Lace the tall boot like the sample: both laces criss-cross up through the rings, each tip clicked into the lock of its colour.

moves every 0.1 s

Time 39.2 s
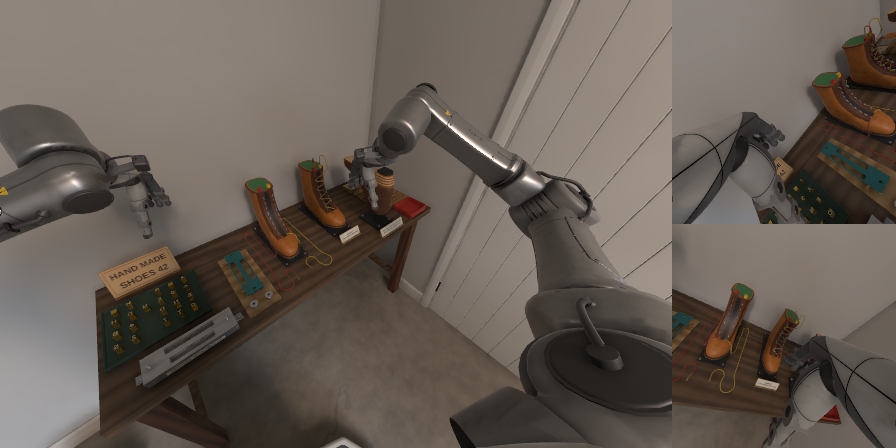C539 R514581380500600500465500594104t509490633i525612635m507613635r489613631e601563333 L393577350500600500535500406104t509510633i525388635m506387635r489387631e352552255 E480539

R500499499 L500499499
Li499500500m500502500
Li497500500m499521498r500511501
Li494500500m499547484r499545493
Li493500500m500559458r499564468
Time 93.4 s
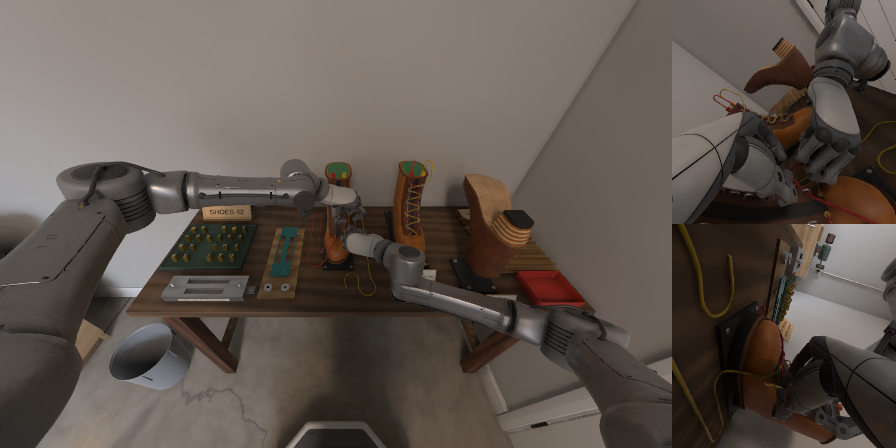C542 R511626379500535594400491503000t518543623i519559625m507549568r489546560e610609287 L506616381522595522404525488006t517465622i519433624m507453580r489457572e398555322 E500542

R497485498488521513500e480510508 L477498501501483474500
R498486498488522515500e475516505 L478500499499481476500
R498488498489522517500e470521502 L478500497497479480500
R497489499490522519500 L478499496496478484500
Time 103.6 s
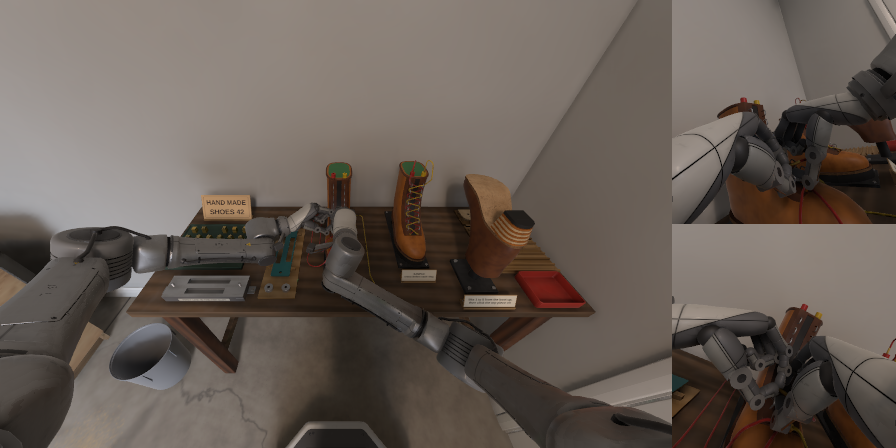C542 R497626386490579561516441579008t517532622i519566624m507546578r489544571e567630287 L494624384582556511457575449000t518457622i520444623m507452568r489453560e386578310 E500542

R505498496502498500500t500502501m500501502 L499494496497498505500t501487494
R504498496503497501500t501503500 L500495494495495508500t501490495i501505498
R502498495503496501500 L501496495493492509500t500493497i500501500m500500499
R502498495503496500500 L505497493492493508500t500494497
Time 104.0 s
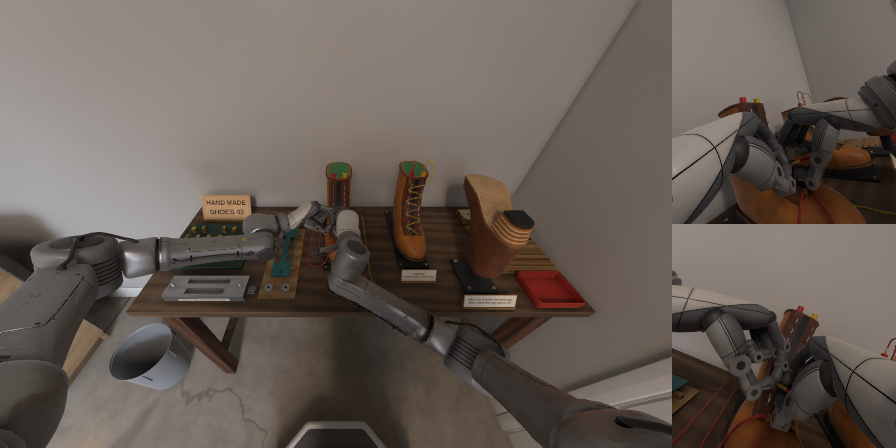C542 R498625385487576563513438577007t517534622i519566624m507547580r489544571e571630286 L493622383576564513454566441000t518457622i520443623m507452568r489453560e382582306 E500542

R501499495503496500500t500501500 L502496493492493507500t500493496e511573465
R501499495504497500500t500501500 L498496496493490506500t501492496i501504498e520569466
R502497495504496501500 L497497499493486505500t500493497i500503499
R503496494504495501500e514498498 L501496499493483505500t501492496i501504498
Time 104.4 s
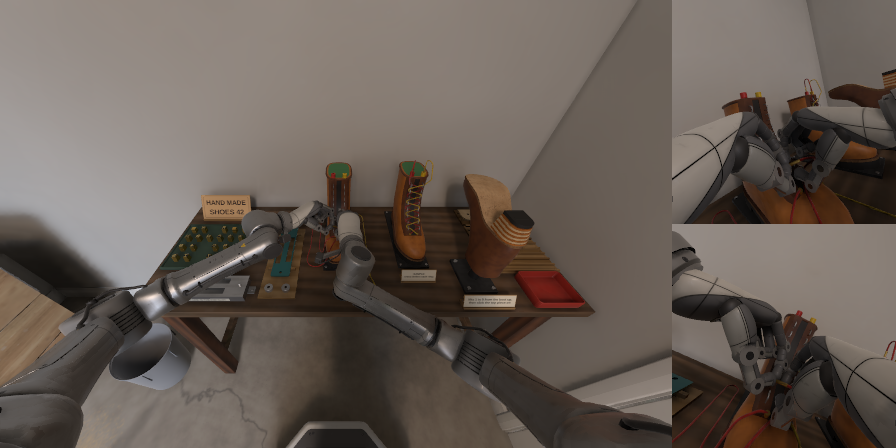C542 R498625384485573566509434575006t517535622i519566624m507547580r489544571e575631284 L493622381569571514456556430000t519456622i520443623m507452567r489453560e389610292 E500542

R505493493505495500500 L503497498493481504500t501491496i501505498
R506491491505494500500 L504496497494478503500t500490495i501506497
R506489490505494501500 L505496497496476503500t501489495i501507497
R507489491505494501500 L506496497498476503500t501488494i501508496
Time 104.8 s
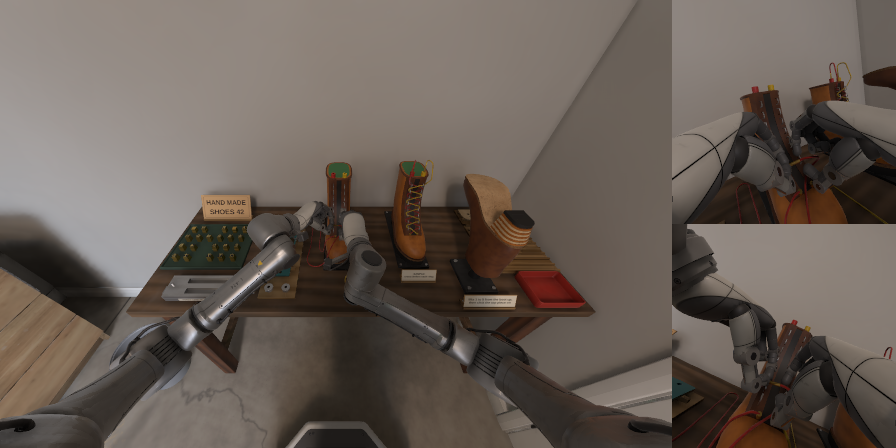C542 R500622381479569569504430571005t517535622i519566624m507547580r489544571e582630282 L493621381559577525477546414000t519456622i520443623m507452567r489453560e406628283 E500542

R505491493504495500500 L506497498499479502500t501488494
R503494495503497500500 L506497498500484501500t501488494
L505497499501491501500t501488494
Lt501488494
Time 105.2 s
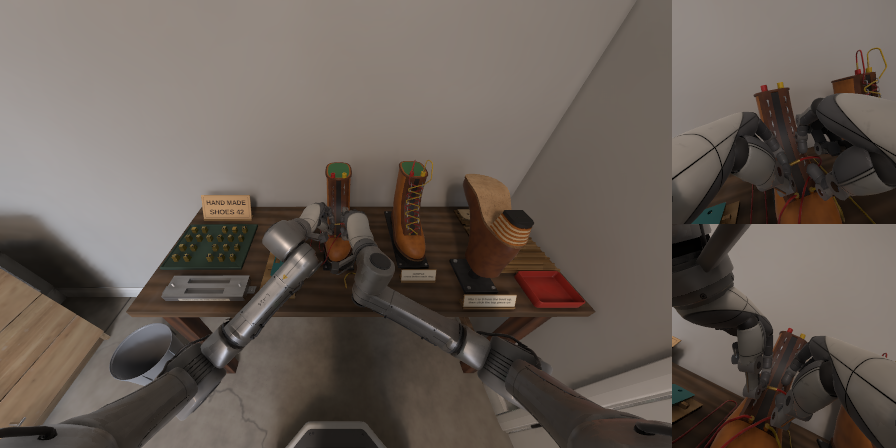C542 R501618378474565572500426567005t517535622i519566624m507547580r489544571e585630280 L493620381548579538501544410000t519456622i520443623m507452567r489453560e422635278 E500542

Lt500490495i501506497
R500499499 Lt500494497i500502499
L501499499t500495497m500500501
Lt500495497
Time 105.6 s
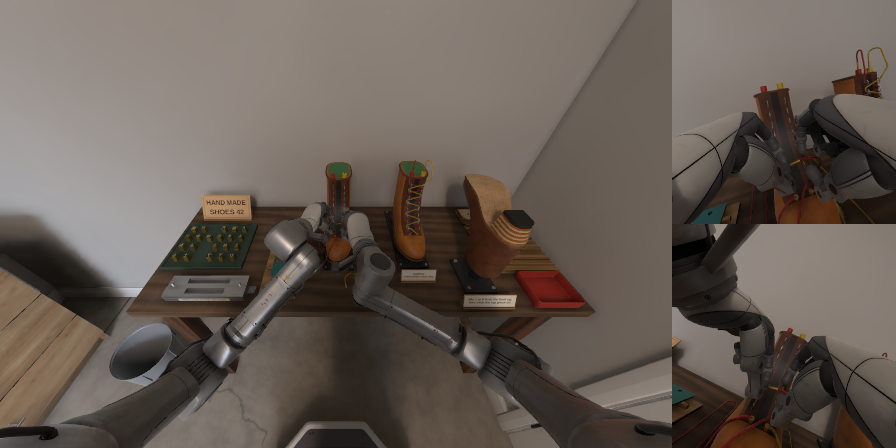C542 R501618378474565572500426567005t517535622i519566624m507547580r489544571e586630280 L494620381548579539501544410000t519456622i519443623m507452567r489453560e422635278 E500542

R500500501500499498500 L500499499t500495497
R499501505501499494500 Lt500495498
R498501508501498492500 Lt500495498
R498502508500498492500e504488515 Lt500495498
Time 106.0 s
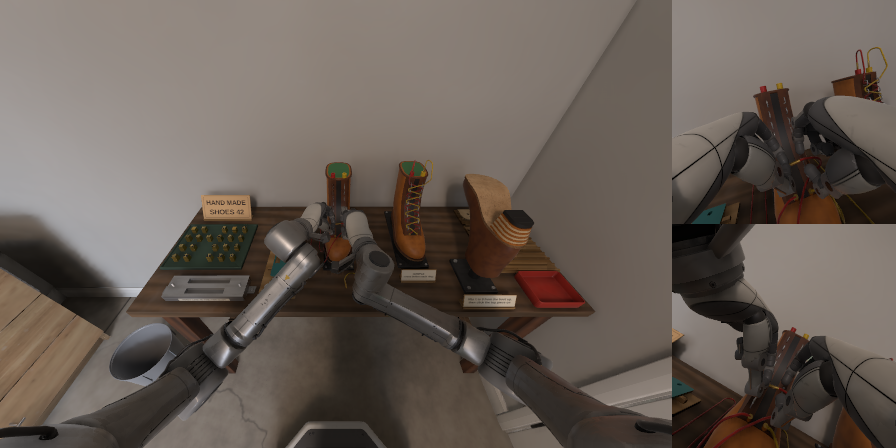C542 R501619380477566572495425566005t517535622i519566624m507547580r489544571e586628283 L494620381548579539501544410000t519456622i520443623m507452568r489453560e422635278 E500542

R499501505500498494500 Lt500495498
Lt500495497
R500499499500500499500 Lt500495497
Lt500495497
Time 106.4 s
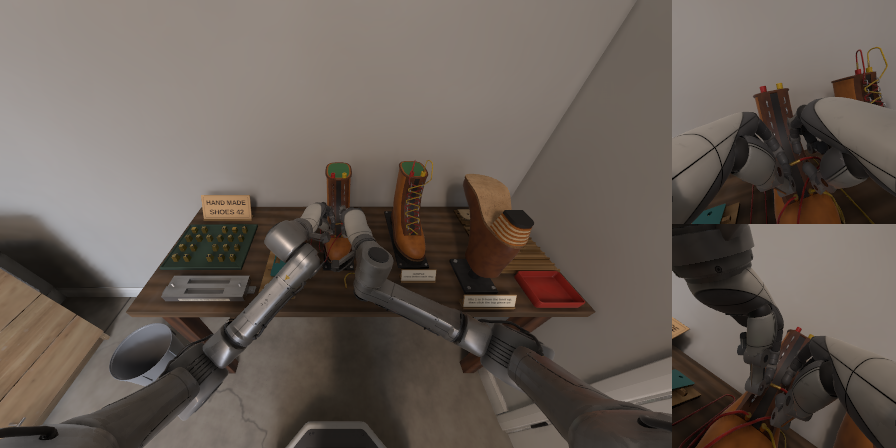C542 R501620382480567572488426566005t517535622i519566624m507547580r489544571e587625285 L494620381548579539501544410000t519456622i520443623m507452568r489453560e422635278 E500542

Rt501504500i500496500 Lt500495498
Rt501505500i500495500 Lt500495498
Rt501505500i500495500 Lt500495498
Rt501505500i501495500 Lt500495498
